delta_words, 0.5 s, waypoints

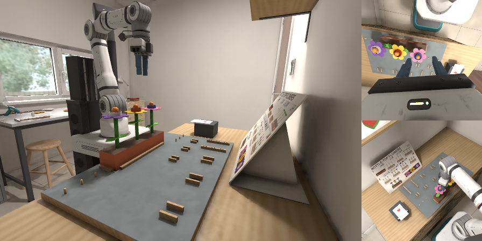R -164 -50 730, 1 100 -1, 17 0 99, 55. Camera 281, 0 21 98, 100 -2 0

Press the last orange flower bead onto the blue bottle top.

R left 1 up 1 away 1 ccw 1 open 5
